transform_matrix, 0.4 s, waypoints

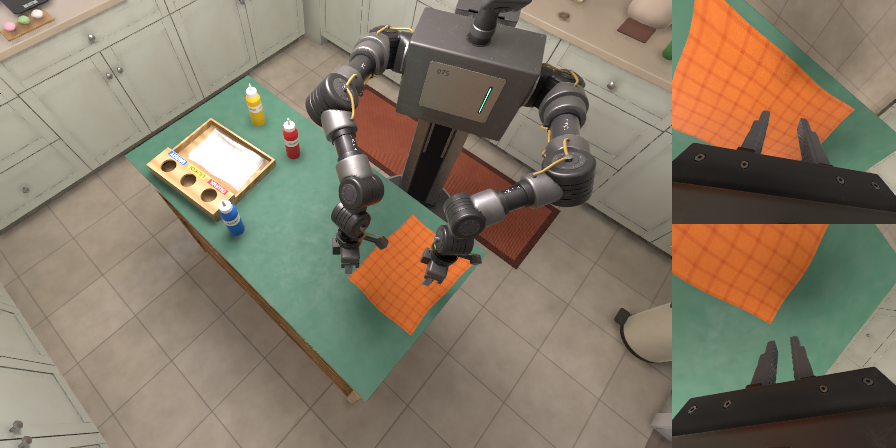R 692 -137 120, 19 8 -98, 90 37 21, 19. L 622 87 90, 9 -4 -100, 100 0 9, 39. Base. Camera 1055 -42 1093, -43 -16 -89, -36 93 1
right matrix: -0.380 0.904 0.195 0.692 0.925 0.372 0.080 -0.137 0.000 0.210 -0.978 0.120; gripper: 0.019
left matrix: 0.007 0.996 0.090 0.622 0.999 -0.003 -0.040 0.087 -0.040 0.090 -0.995 0.090; gripper: 0.039
base: 0.000 0.000 0.000

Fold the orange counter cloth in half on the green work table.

right matrix: -0.045 0.991 0.128 0.627 0.996 0.035 0.078 -0.100 0.073 0.131 -0.989 0.107; gripper: 0.039
left matrix: 0.177 0.983 0.049 0.623 0.984 -0.176 -0.030 0.106 -0.021 0.054 -0.998 0.090
